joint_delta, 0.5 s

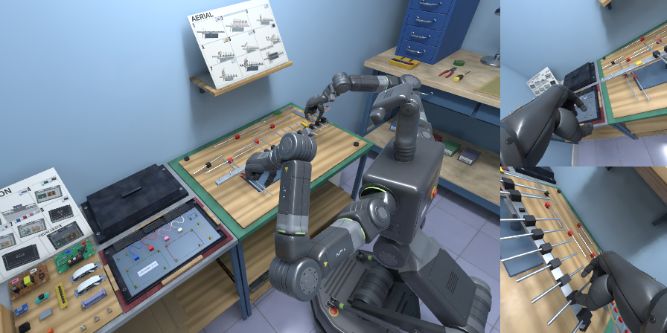R joints 126 63 -100 109 86 -66 32, 526 -255 967, 1 0 -100, 95 30 1, 19, tips 12 23 124, 15 70 125, 7 43 74, -10 41 66, -21 39 60. L joints 143 80 -74 121 95 -106 45, 356 361 1123, 11 0 -99, -99 -10 -11, 15, tips 15 -26 124, 16 -68 125, 6 -44 74, -10 -40 66, -22 -40 60. Torso joints 170. Base. Camera -60 848 1739, 52 -55 -66, -76 -64 -6

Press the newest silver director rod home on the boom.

R481505491500484520498488t504501501i500500500m500500500r500500500l500500500 L501495500495499499500499t500500500i500500500m500500500r500500499l500500500 T499 B500500500
